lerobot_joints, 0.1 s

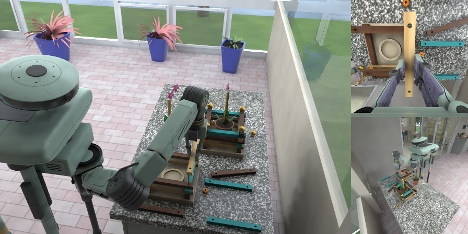R joints 46 120 -61 100 -54 109 -21, 612 100 178, 1 0 -100, 100 -2 1, 19. Torso joints 610. Base. Camera 689 -748 967, -14 79 -59, 99 17 0
{"j1.pos": 46.1, "j2.pos": 119.7, "j3.pos": -61.5, "j4.pos": 100.1, "j5.pos": -54.1, "j6.pos": 108.7, "j7.pos": -20.9, "grip.pos": 16, "t1.pos": 610.4, "forward.pos": 0.0, "left.pos": 0.0, "turn_left.pos": 0.0}

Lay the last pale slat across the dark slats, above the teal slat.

{"j1.pos": 47.0, "j2.pos": 119.3, "j3.pos": -61.1, "j4.pos": 101.4, "j5.pos": -53.7, "j6.pos": 108.6, "j7.pos": -20.5, "grip.pos": 0, "t1.pos": 610.4, "forward.pos": 0.0, "left.pos": 0.2, "turn_left.pos": 0.0}
